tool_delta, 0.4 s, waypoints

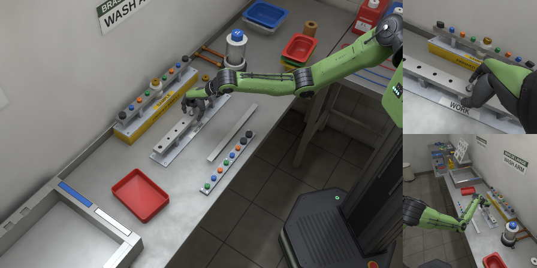R -21 1118 978, -14 97 -20, -81 0 58, 31, tips 16 15 124, 15 78 126, 6 44 66, -10 42 57. Base. Camera 1183, 1 79 62, 100 -1 0

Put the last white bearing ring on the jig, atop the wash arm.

R499476443498500505507t500495500i500505500m500500508r500499507
